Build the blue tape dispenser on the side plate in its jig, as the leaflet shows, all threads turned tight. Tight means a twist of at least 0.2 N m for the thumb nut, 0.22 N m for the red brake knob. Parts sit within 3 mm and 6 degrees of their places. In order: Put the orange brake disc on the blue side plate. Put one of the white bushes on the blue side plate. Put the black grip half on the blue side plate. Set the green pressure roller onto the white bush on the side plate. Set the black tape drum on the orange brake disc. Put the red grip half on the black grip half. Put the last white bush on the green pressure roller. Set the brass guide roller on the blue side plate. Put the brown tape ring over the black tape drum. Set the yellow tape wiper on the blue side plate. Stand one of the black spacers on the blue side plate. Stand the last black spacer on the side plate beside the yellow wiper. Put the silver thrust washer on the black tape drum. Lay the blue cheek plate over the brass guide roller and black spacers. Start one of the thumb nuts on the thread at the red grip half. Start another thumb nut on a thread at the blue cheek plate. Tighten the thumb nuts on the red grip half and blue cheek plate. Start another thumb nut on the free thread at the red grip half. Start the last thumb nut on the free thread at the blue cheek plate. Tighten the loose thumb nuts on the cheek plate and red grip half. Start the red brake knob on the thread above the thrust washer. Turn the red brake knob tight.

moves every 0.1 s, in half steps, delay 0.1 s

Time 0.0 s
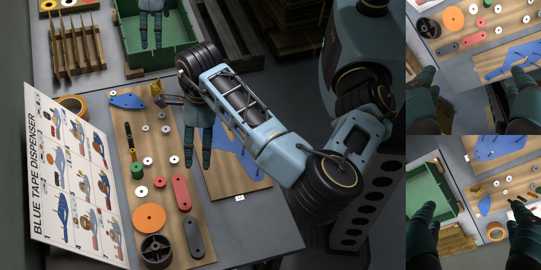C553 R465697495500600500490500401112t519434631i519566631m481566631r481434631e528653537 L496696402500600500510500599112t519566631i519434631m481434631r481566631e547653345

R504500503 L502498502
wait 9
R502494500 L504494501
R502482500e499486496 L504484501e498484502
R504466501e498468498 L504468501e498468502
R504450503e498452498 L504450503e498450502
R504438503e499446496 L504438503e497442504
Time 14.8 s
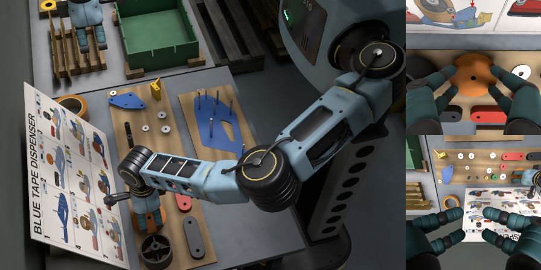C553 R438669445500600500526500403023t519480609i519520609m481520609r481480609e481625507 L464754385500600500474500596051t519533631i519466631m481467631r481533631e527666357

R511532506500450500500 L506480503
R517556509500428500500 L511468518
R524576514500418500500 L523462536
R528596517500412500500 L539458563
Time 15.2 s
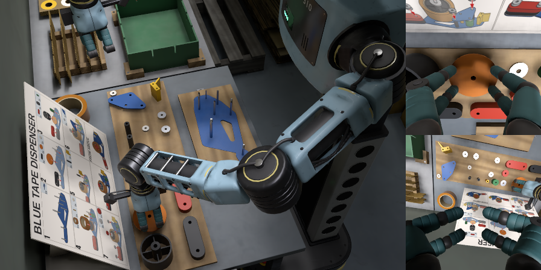C553 R439673445500600500548500412023t519480609i519520609m481520609r481480609e480627510 L464752386500600500474500596051t519533631i519466631m481467631r481533631e528665356

R531612519500408500500 L549456583
R533620522500408500500 L559454597
R535624522498408500500 L564456604e487482506
R535626520498408500500 L568456608
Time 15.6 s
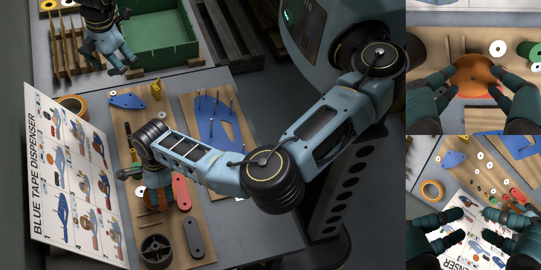C553 R443692448500600501587500450023t519480609i519520609m481520609r481480609e478635516 L472744399500600500474500596051t519533631i519466631m481467631r481533631e528662354

R535628520500406500500 L569458610
R535626520500406500500 L569458612
R538626518500408500500e502548511 L569462614
R536626518500408500500 L569464612
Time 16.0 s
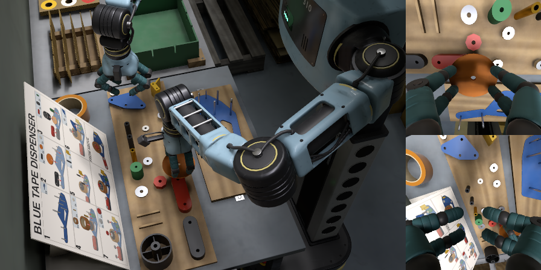C553 R449715451500600500600500505023t519480609i519520609m481520609r481480609e478646521 L483737417499600500474500596051t519533631i519466631m481467631r481533631e525659357

R536624518500406500500 L569466612
R533622520498406500500 L567468610
R534616518498408500500 L564474604
R530604517498412502500 L555484588
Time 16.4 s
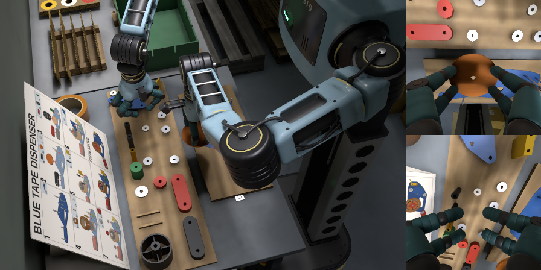C553 R455737454500600500582499558023t519480609i519520609m481520609r481480609e479654521 L495731437500600500474500596051t519533631i519466631m481467631r481533631e518659366

R526586514500418502500 L544496568
R519564509500426502500 L528512541
R513546506500436500500 L515524519
R510526502500458500500 L506522503
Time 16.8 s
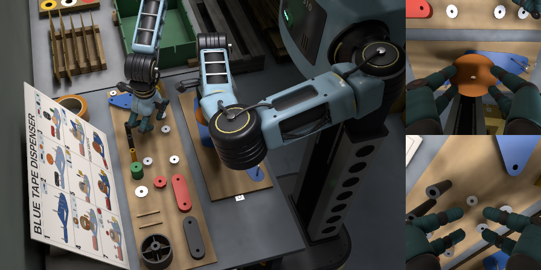C553 R459753457500600500543500590023t519480609i519520609m481520609r481480609e480662521 L503730450500600500474500596051t519533631i519466631m481467631r481533631e515661376

hold
hold
R502498500
L502500500
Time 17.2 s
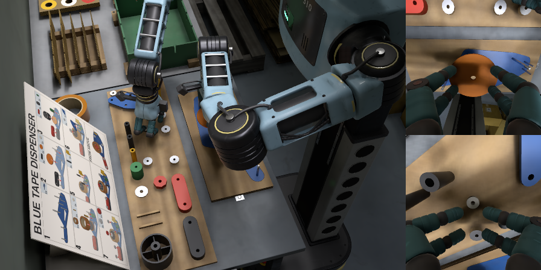C553 R460757457500600500526500597023t519480609i519520609m481520609r481480609e480663520 L503733450500600500474500596051t519533631i519466631m481467631r481533631e515662376

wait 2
L502500498
R500498498
hold
R502498498
hold
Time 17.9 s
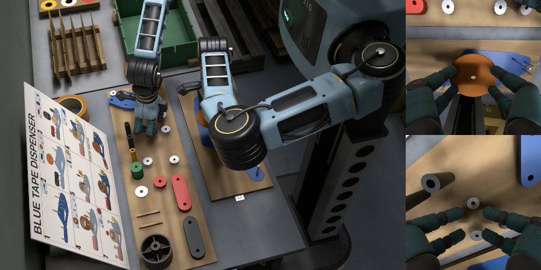C553 R460757457500600500526500597023t519480609i519520609m481520609r481480609e480663520 L503733450500600500474500596051t519533631i519466631m481467631r481533631e515663376

hold
R502504500500498500500 L500504500
R502512500 L498506500
R502522500 L498508500
R502526500
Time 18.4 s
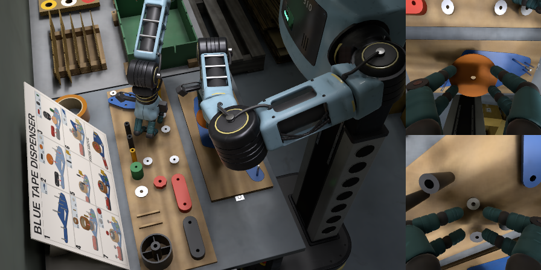C553 R460758457500600500525500597023t519480609i519520609m481520609r481480609e481664520 L503734450500600500474500596051t519533631i519466631m481467631r481533631e515663377

R502524500
R502516500 L502500500
R502508500
hold
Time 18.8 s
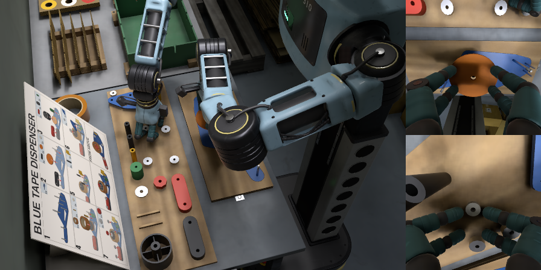C553 R460762457501600500525500597023t519480609i519520609m481520609r481480609e481666518 L503734450500600500474500596051t519533631i519466631m481467631r481533631e515663377

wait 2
Rt500505500i500495500m500495500r500505500 L502500498t499489498i500519496m500519496r500481496
L502502498i500517496m500518496r500483496
Rt500505500i500495500m500495500r500505500 L502506500t499490499i500516497m500516497r500484497
Rt500505500i500495500m500495500r500505500 L502510500t499491499
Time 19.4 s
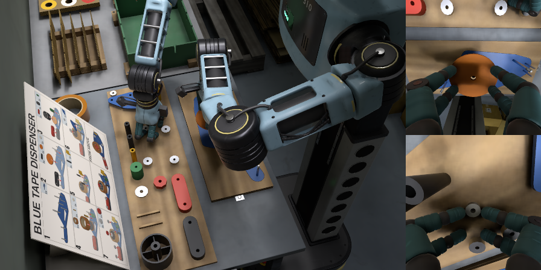C553 R460762457500600500525500597017t519483609i519517609m481517609r481483609e481666518 L503734450500600500474500596051t519533631i519466631m481467631r481533631e515663377

Rt500500499i500500499m500495500r500505500 L502514500i500515498m500515497r500485497
R502498498m500495500r500505500 L502514498
Rt500499499i500500499m500495500r500505500 L502514498i500514498r500486497
R502496498m500495500r500505500 L502514498m500514497
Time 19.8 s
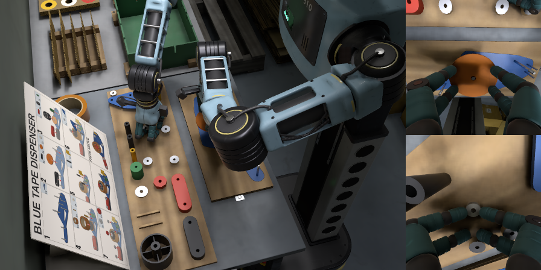C553 R460762457500600500525500597015t519485609i519516609m481511609r481489609e481666518 L503737450500600500474500596051t519533631i519466631m481467631r481533631e515664377

Rm500495500r500505500 L502514500
R502496500t500501500i500498499m500499499r500501499 L502512500t499492499
Rt500503499i500496498m500497497r500503497 L502510500
Rt500504500i500496500m500497499r500503499
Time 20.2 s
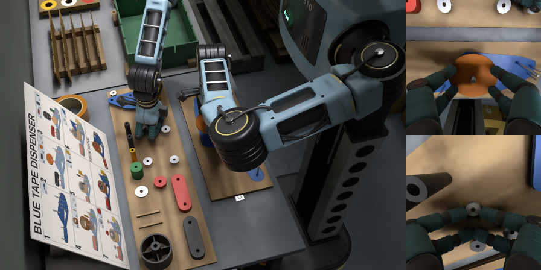C553 R460762457500600500525500597014t519485609i519515609m481507610r481493610e481666518 L502738450500600500474500596051t519533631i519466631m481466631r481533631e515665377

Rt500504500i500496501m500497500r500503500
R502498500t500499501i500499502
Rt500500499i500499499m500498498r500502498
Rt500502498i500497497m500496496r500504496
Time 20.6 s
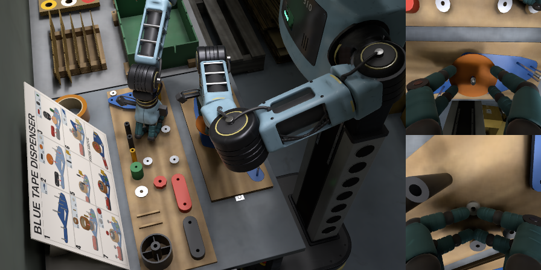C553 R460761457500600500525500597008t519488609i519512609m481506610r481494610e481666518 L502740450500600500474500596051t519533631i519466631m481466631r481533631e515666378

Rt500505497i500494496m500493494r500507494
Rm500493495r500507495
R504502501t500504498
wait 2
L502508498t500488498i500519496m500519496r500481496
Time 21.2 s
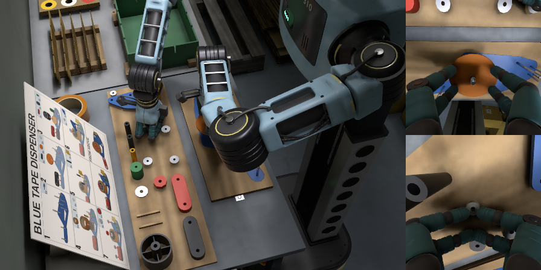C553 R460761457500600500525500597008t519488608i519512608m481506609r481494609e481666518 L502740450500600500474500596051t519533631i519466631m481466631r481533631e515666378

L502518498i500520496m500521496r500480496
L502532500i500521495
L502542500t500487497m500521495
L502548500
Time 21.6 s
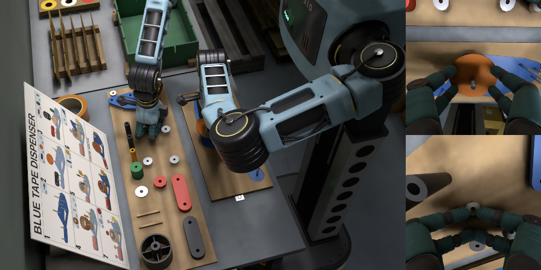C553 R460761457500600500525500597008t519488608i519512608m481506609r481494609e481666518 L502743450500600500474500596051t519533631i519466631m481467631r481533631e516667378

L502550498
L502544498
L504536499
L502526500
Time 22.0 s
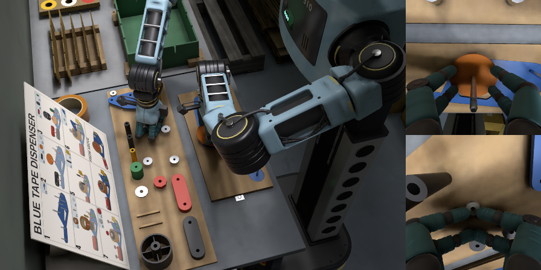C553 R460761457500600500525500597008t519488608i519512608m481506609r481494609e481666518 L503752450500600500474500596051t519533631i519466631m481467631r481533631e517671380

L502518500
L502510500
hold
hold
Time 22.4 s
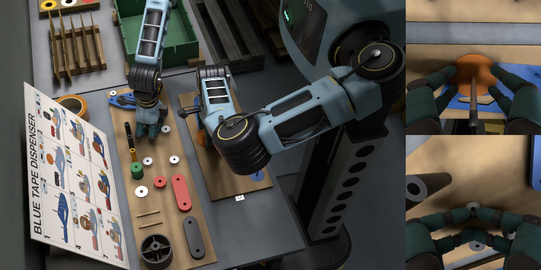C553 R460761457500600500525500597008t519488608i519512608m481506609r481494609e481666518 L503755450500600500474500596051t519533631i519466631m481467631r481533631e517673380

hold
Lt499489498i500518496m500518496r500482496
Lt499497500i500508499m500508499r500492499
Lt499505500i500497500m500497500r500504500
Lt499508500i500493500m500492500r500508500
Lt500509500i500491500m500491500r500509500
Lt500505500i500494500m500494500r500506500
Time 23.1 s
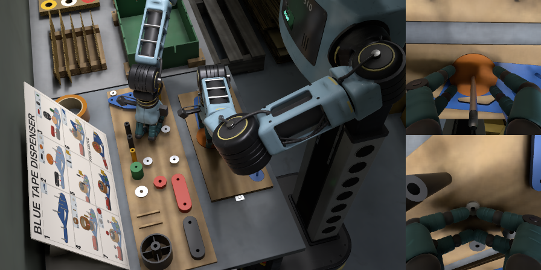C553 R460761457500600500525500597008t519488608i519512608m481506609r481494609e481666518 L503755450500600500474500596060t518539631i519463631m481463631r481537631e517673380

Lt500501500
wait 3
L502494500
L502484500
L502466498
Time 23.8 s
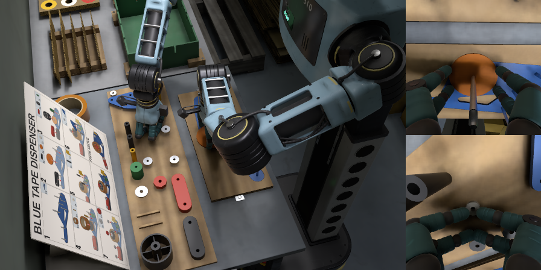C553 R460761457500600500525500597008t519488608i519512608m481506609r481494609e481666518 L503754450500600500474500596066t518541631i519459631m481459631r481541631e517673380

L500444498
R502494500 L502418500
R502482500 L500392500
R510462504500504500500 L500400478500482500500
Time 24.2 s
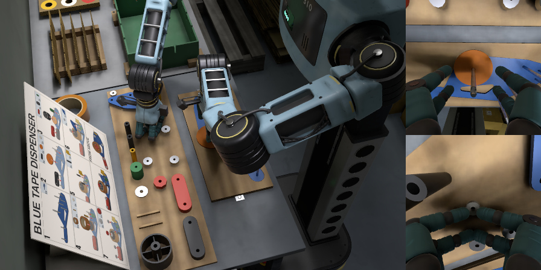C553 R460761457500600500525500597008t519488608i519512609m481506609r481494609e481666518 L503744450500600500474500596066t518541631i519459631m481459631r481541631e516669378

R525442508500510500500 L494434436500450500500
R550432518500516500500e495456544 L487476395500424498500
R580432531500520500500 L483504366500414498500
R603438541500524500500 L481520351498416498500
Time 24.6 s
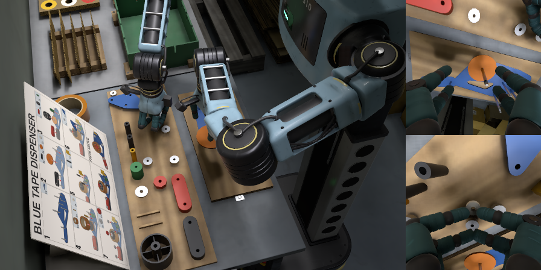C553 R465752459500600500531500595008t519488608i519512609m481506609r481494609e480661523 L500733439500600501446499584066t518541631i519459631m481459631r481541631e518663368

R618446549500524498500 L480526347498418500500
R625456553500526498500 L480530349498420500500
R631464555502526498500 L479534351498422500500e578492428
R629470555502526498500 L479538351498424500500
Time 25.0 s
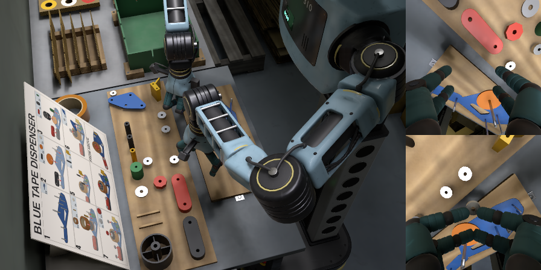C553 R485742467499600499545501589008t519488608i519512609m481506609r481494609e482655536 L496738412500600501412500548066t518541631i519459631m481459631r481541631e532663350

R627476555500526498500e520500542 L479540351498422500500
R614488549500526498500 L481540363498424500500
R595500540500526498500 L485540382498430500500
R568514529501520496500 L488536409498440500500
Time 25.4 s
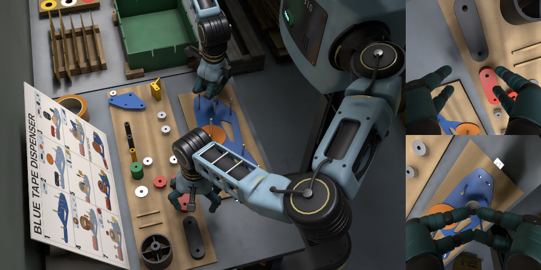C553 R506739476499600499558501581008t519488608i519512609m481506609r481494609e486655544 L492745387500600501400500503066t518541631i519459631m481459631r481541631e545662341

R538526516 L492532438498450500500
R515528508502504498500 L496524465498466502500
L498514486500482502500
R502508502
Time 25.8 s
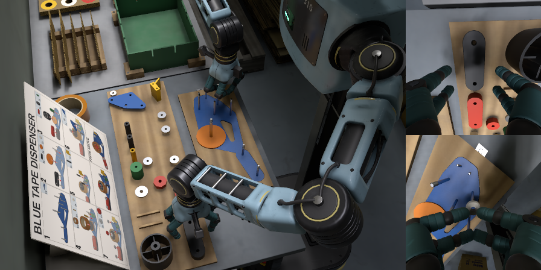C553 R512743478500600500564500577008t519488608i519512609m481506609r481494609e488659545 L491751377500600500403500475066t518541631i519459631m481459631r481541631e549663339

L502500500500498500500
hold
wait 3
L502498502
hold
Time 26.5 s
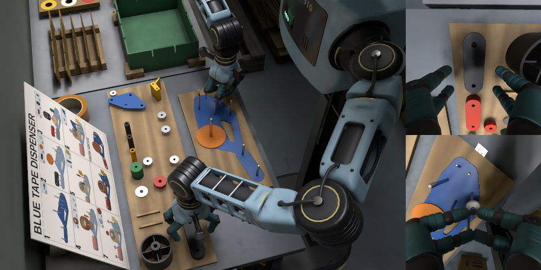C553 R512743478500600500564500577008t519488608i519512609m481506609r481494609e487660545 L491751376500600500404500474066t518541631i519459631m481459631r481541631e549664339

R500498502
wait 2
R502500500
L502500502t500493500i500506500m500506500r500494500
R502502500 Lt500498500i500502500m500502500r500498500
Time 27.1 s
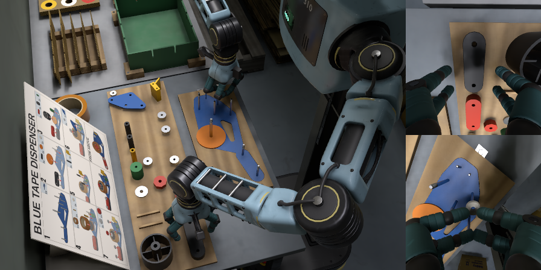C553 R512743479500600500564500577008t519488608i519512609m481506609r481494609e487660545 L491751376500600500403500474066t518541631i519459631m481459631r481541631e549663339

R500506498 L502502502t500495500i500508500m500508500r500492500
R500508498 L500504502t500495500i500505500m500505500r500495500
R500510500 L500506502i500505500m500505500r500495500
R502510500 Lt500495500i500505500m500505500r500495500
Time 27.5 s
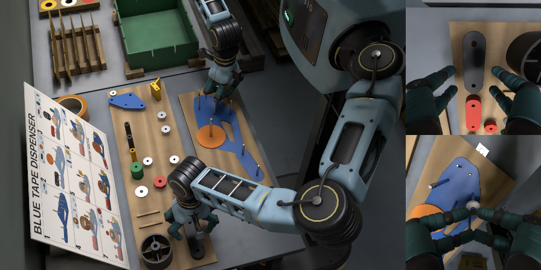C553 R511744478500600500564499577008t519488608i519512609m481506609r481494609e487660544 L490752377500600500404500474053t518534631i519466631m481466631r481534631e549664339

R502510500 L502506500t500498500
R502508500 L502514500t500494500i500509499m500509499r500491499
R502508500 L502524500t500498500i500503500m500503500r500498500
L502524502i500499500m500499500
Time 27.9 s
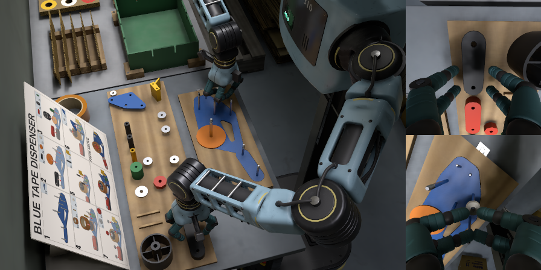C553 R511746478500600500564500577008t519488608i519512609m481506609r481494609e487661544 L490753377500600500403501474041t518529631i519472631m481472631r481528631e549664339

L502518502t500501500i500497500m500497500
L502510500i500498500r500502500
hold
hold
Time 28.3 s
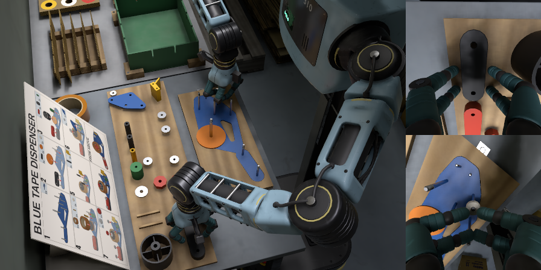C553 R511747478500600500564500577008t519488608i519512609m481506609r481494609e487661544 L490757377501600500404501474043t518530631i519470631m481470631r481530631e548666340

hold
R502510502 Lt500495500i500506500m500506500r500494500
R502524502 Lt500488500i500512500m500512500r500488500
R502542502 Lt500497500i500503500m500503500r500497500
R502552500 Lt500497500i500506499m500505499r500495499
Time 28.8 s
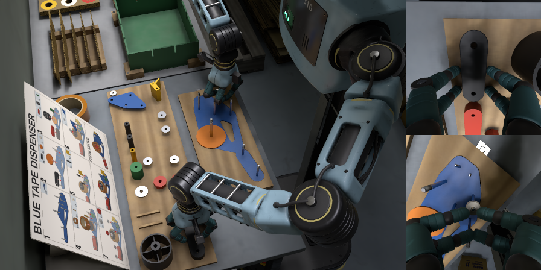C553 R511748478500600500564499577008t519488608i519512609m481506609r481494609e487662544 L490757377500600500403500474034t518525631i519475631m481474631r481526631e548666340

R502554500e499522484 Lt500495498i500511497m500510497r500490497
R502546500 Lt500492497i500513496m500513496r500488496
R502534500
R502522502 Lt500493498m500511497
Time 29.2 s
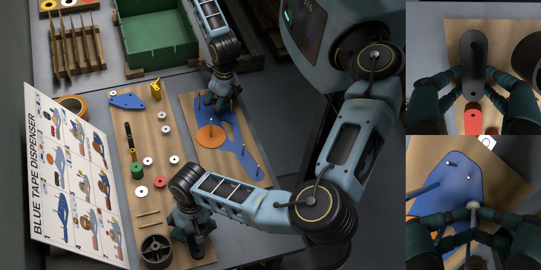C553 R511757478500600501564499577008t519488608i519512609m481506609r481494609e487666541 L490757377500600500403500474031t518524631i519476631m481476631r481524631e548666340

R504512503
hold
hold
R502500500
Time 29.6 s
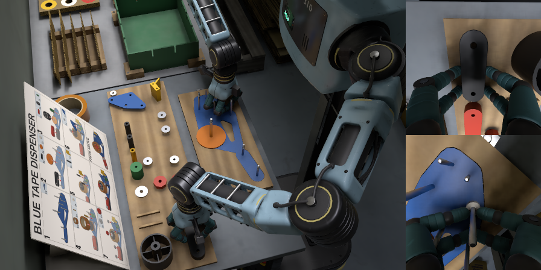C553 R512760478500600500564499577008t519488608i519512609m481506609r481494609e488668540 L490757377500600500403500474031t518524630i519476631m481476631r481524630e548666340

hold
Rt500503499i500495497m500495497r500505497 L502496500t500492498i500514495m500514496r500486496
Rt500501500i500498499m500498499r500502499 L502488500t500487496i500522492m500521493r500479493
Rt500499500i500501500m500501500r500499500 L502478502t500486496m500522492r500478492
Rt500496500i500504500m500503500r500497500 L505472507i500522492
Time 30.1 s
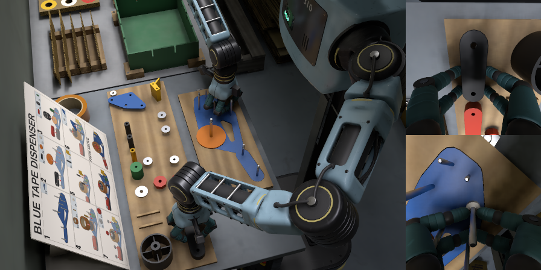C553 R512760478500600500564500577008t519488609i519512609m481506609r481494609e488668540 L491756377500600501403500474030t518523630i519477631m481477631r481523630e548666340

R500498500t500494500i500506500m500505499r500495499 L510468514500498500500
R500490500t500486503i500514503m500519501r500482501 L518466525500496500500
R502476502t500489502m500518502r500482502 L527466537500494500500
R502454502i500509502 L533468548500494500500
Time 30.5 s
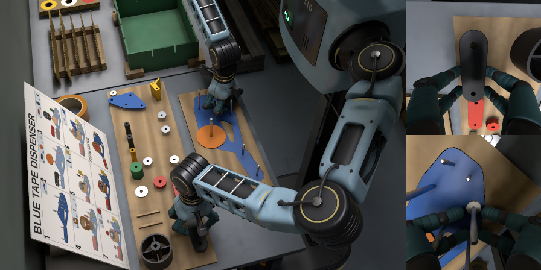C553 R511759478500600500564500577027t519478610i519521610m481517610r481484610e488668540 L492750379500600500404500472030t518523630i519477631m481477631r481523630e549664339

R504432501r500493501 L537470557500494500500e496492499
R502406500 L542470564500494500500e492490501
R497390495498504500500 L546472566500494500500e491496503
R469412467495522495500 L548474568500494498500
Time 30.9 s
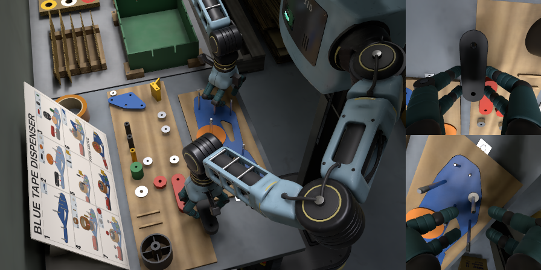C553 R511747478500600500564500577037t519474611i519527611m481526611r481474611e487663543 L499745389499600500405500469030t518523630i519477631m481477631r481523630e550663338

R440448434491540491500e483474479 L548478568500494498500
R416482405488550488500e477494454 L547480570500494498500
R404498391486550488500e476506437 L548482568500494500500
R401506387485548492500 L547482570500492500500
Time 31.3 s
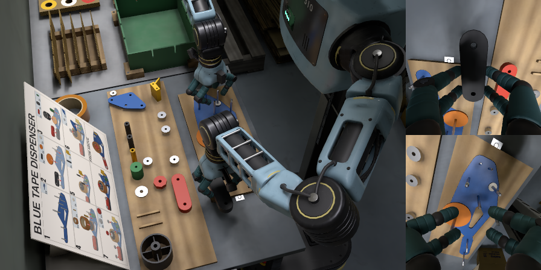C553 R501738467505600494579500561037t519474611i519527611m481526611r481474611e485657541 L507741401500600500406500465030t518523630i519477631m481477631r481523630e547663340

R401510387485546494500 L549484571
R403512387485546495500 L551484573500494498500
R403516387485544495500 L551486571500494498500
R401518387484544497500 L549488571502492498500
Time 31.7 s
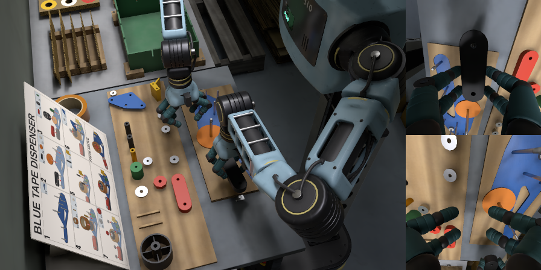C553 R483740447507599485593499537037t519474611i519527611m481526611r481473611e481661529 L515739413500600500408500461030t518523630i519477631m481477631r481523630e543667343

R400520389484544497500 L546490568502492500500
R402520391484546499500 L542494564500494500500
R407522396484546501500 L540498555500494500500
R420522408485542504500 L531502546500494500500
